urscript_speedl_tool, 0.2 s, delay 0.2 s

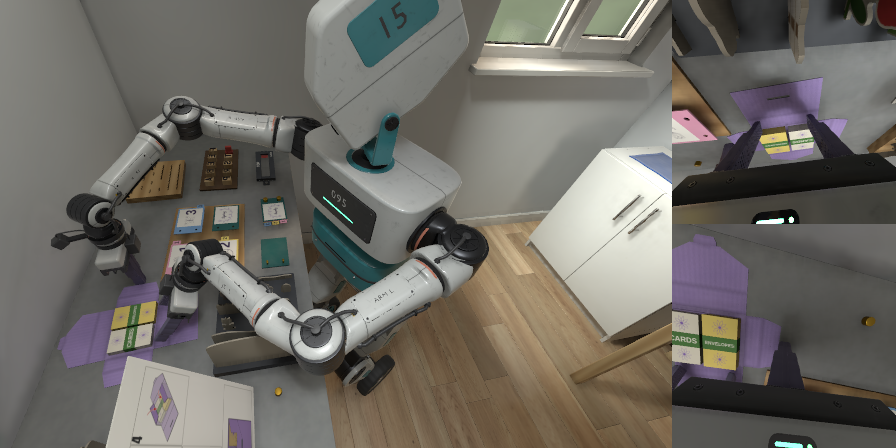R -467 737 453, 0 100 1, -28 -1 96, 0. L -360 732 342, -52 84 -14, 26 0 -96, 84. Base. Camera 1569, 6 72 69, 100 -9 0

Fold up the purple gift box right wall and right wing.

speedl(in_tool([0.000, 0.024, 0.002, 0.00, 0.00, 0.00]), a=5) # right
rq_move(255) # right
speedl(in_tool([0.000, 0.000, 0.000, 0.00, 0.00, 0.00]), a=5) # left
rq_move(88) # left
set_base([0.000, 0.000, 0.00])
